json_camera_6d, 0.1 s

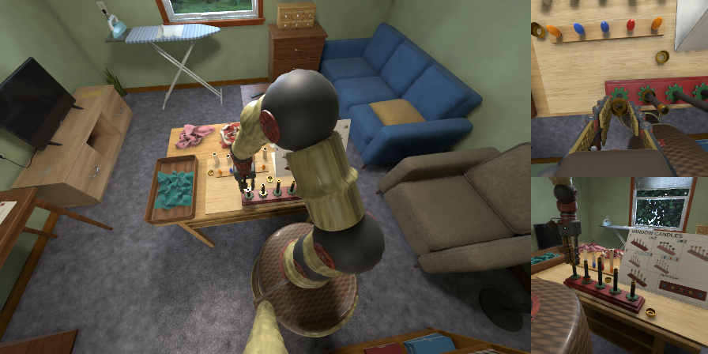R -90 53 885, -1 52 85, 99 -10 7, 34. Camera 925, 0 -52 -85
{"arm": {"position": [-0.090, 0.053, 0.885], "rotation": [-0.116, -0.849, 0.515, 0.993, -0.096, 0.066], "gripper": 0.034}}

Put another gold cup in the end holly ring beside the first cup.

{"arm": {"position": [-0.090, 0.059, 0.894], "rotation": [-0.116, -0.849, 0.515, 0.993, -0.096, 0.066], "gripper": 0.024}}
